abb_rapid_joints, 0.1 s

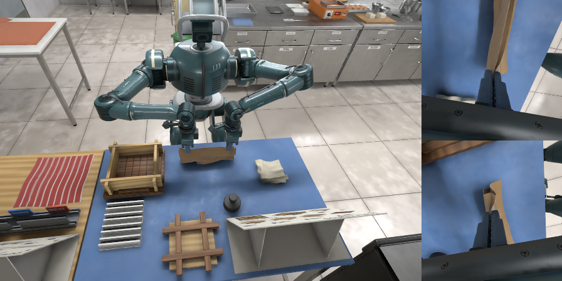R joints 90 33 -87 113 -89 93 -8, 391 -90 103, 0 -1 -100, -100 4 0, 2. L joints 112 30 -112 113 104 -73 -15, 393 91 102, -1 0 -100, -100 4 1, 2. Torso joints 319. Base. Camera 1059 -108 862, -68 12 -72, 13 99 4
T_ROB_R: MoveAbsJ [90.1,33.0,-87.1,113.1,-88.6,93.0,-7.6], vmax, fine, tool0;
T_ROB_R: g_MoveTo 2.2;
T_ROB_L: MoveAbsJ [112.1,29.7,-112.2,112.7,104.4,-73.5,-15.3], vmax, fine, tool0;
T_ROB_L: g_MoveTo 2.1;
Set_torso [319.4];
Set_base [0.0,0.0,0.0];

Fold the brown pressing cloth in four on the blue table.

T_ROB_R: MoveAbsJ [87.8,31.8,-88.8,107.3,-91.9,90.9,-12.4], vmax, fine, tool0;
T_ROB_R: g_MoveTo 0.0;
T_ROB_L: MoveAbsJ [108.1,27.9,-113.4,106.7,101.8,-72.0,-18.7], vmax, fine, tool0;
T_ROB_L: g_MoveTo 1.1;
Set_base [0.0,0.3,0.0];
